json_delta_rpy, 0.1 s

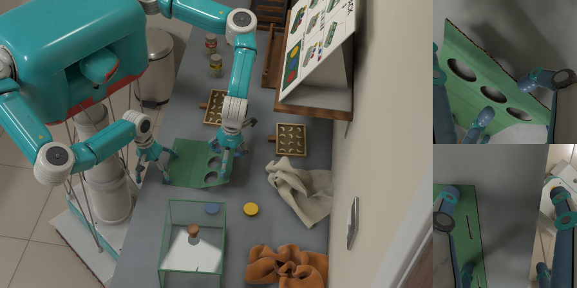R 350 23 0, 17 13 -98, -98 14 -15, 126, tips 0 -73 123, 72 0 123, 0 72 123, -73 0 123. L 498 194 61, -7 -5 -100, 80 60 -9, 40, tips 0 27 111, 95 0 110, 0 -27 111, -95 0 110. Base. Camera 1282 -581 1419, -47 44 -76, 68 73 0

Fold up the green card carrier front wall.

{"right": {"grip": 0.93}, "left": {"position": {"x": -1.4, "y": -0.1, "z": 1.7}, "grip": 0.19, "thumb": {"thumb_x": 0.0, "thumb_y": -1.1, "thumb_z": -0.4}}}
